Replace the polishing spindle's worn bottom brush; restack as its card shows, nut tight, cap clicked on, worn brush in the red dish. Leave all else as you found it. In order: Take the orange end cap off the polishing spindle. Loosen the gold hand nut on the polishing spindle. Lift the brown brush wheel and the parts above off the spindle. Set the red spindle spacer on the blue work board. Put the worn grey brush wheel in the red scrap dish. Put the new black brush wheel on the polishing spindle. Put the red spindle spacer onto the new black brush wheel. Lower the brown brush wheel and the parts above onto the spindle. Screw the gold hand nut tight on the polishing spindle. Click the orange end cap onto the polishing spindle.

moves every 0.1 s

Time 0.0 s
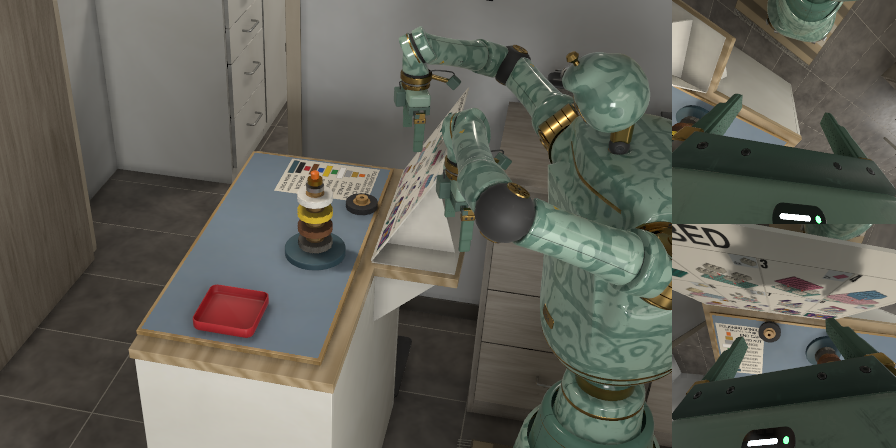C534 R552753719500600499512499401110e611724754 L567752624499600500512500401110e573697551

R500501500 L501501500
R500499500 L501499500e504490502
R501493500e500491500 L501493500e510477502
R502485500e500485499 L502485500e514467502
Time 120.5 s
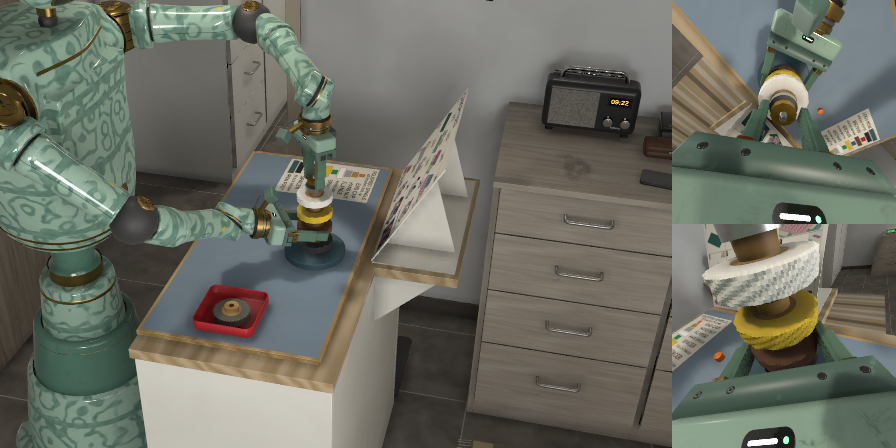C534 R500793689591526532533500406077e412745620 L497761685500600500443500582041e461694747

L500499500500467500500
L499499500500493500500
L499500500500524500500
L499500500499548501500e500508504
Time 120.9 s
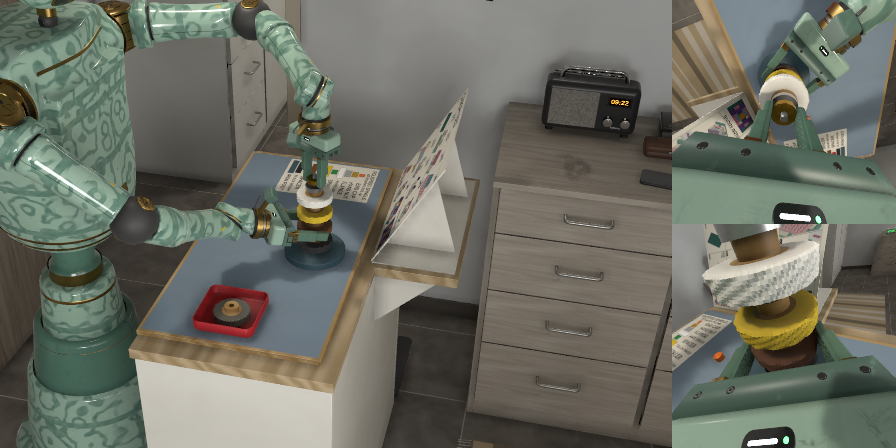C534 R500793689591526532533500406077e412744619 L497761685500600500433500574031e461694747

L499500500499558501500
L499500500499560501500
L499500500499559501500
L499500500500559501500
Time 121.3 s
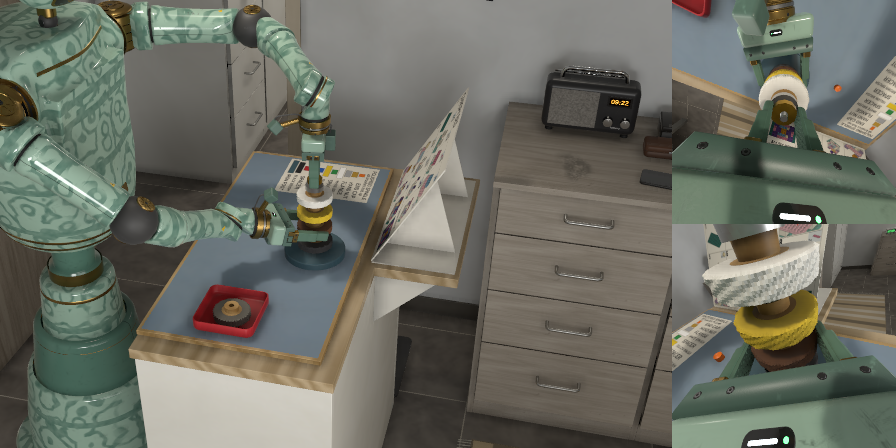C534 R500793689591526532533500406077e412745619 L497761685501600500515500599031e461699748

L499500500500559502500
L499500500500559502500
L499500500500559501500
L499500500499559501500
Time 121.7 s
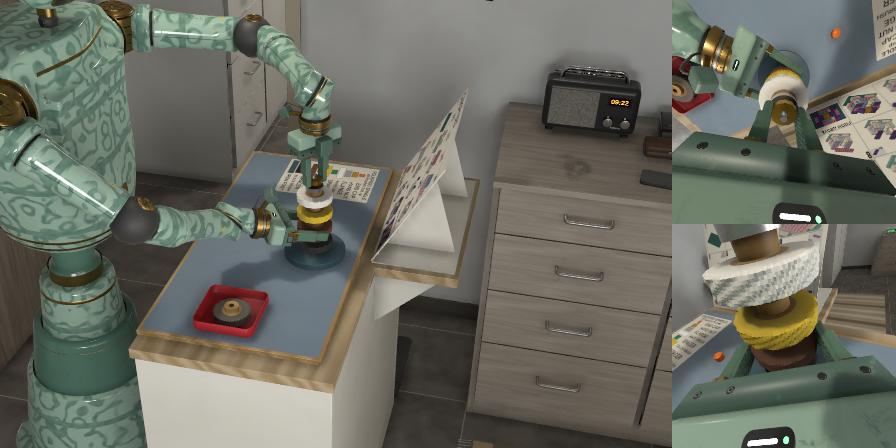C534 R500793689591526532533500406077e412745619 L497761685500600500587500550031e461704748

L499500500500559502500
L499500500500560502500
L499500500500559502500
L499500500500559502500
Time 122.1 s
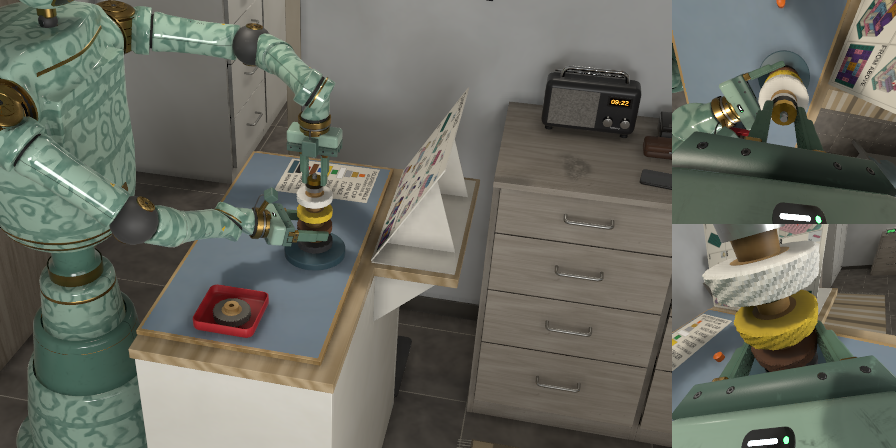C534 R500793689591526532533500406077e412745619 L497761685501600500593499464031e460710748

L498500500500559502500
L498501500500559502500
L498501500500559502500
L498501500500559502500
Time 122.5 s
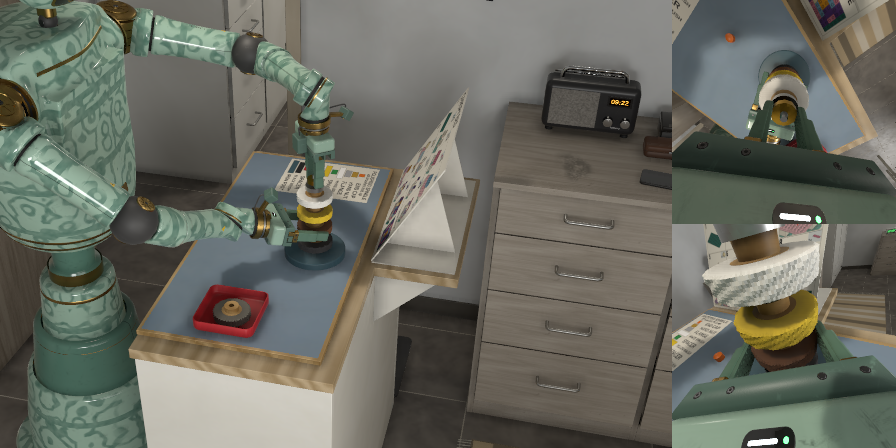C534 R500793689591526532533500406077e412745619 L497761685501600500530500405031e460715748

L498501500501560502500
L498501500501559502500
L498501500500559501500
L498501500500559501500
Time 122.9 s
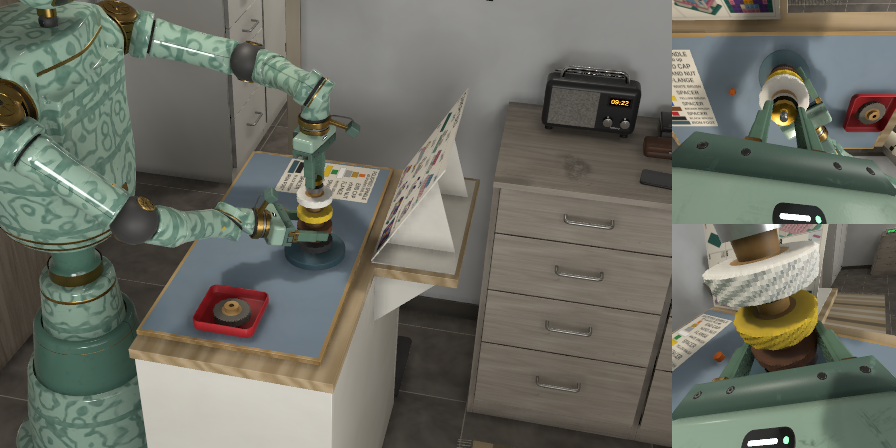C534 R500793689591526532533500406077e412745619 L497761685501600500445501417031e459719746

L498501500500560501500
L498501500500555501500
L498501500500534501500
L498501500501512501500
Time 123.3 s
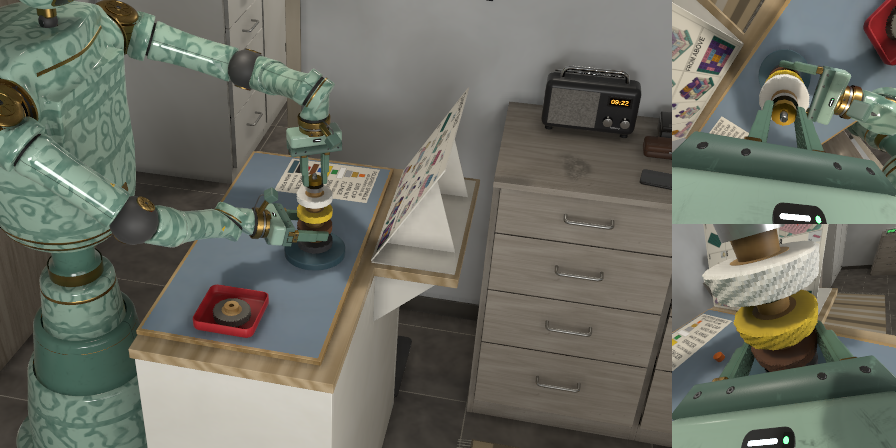C534 R500793689591526532533500406077e412745619 L497761685502600499403501476031e457723745

hold
L498501500500500501500
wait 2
L499499500500500500500
hold
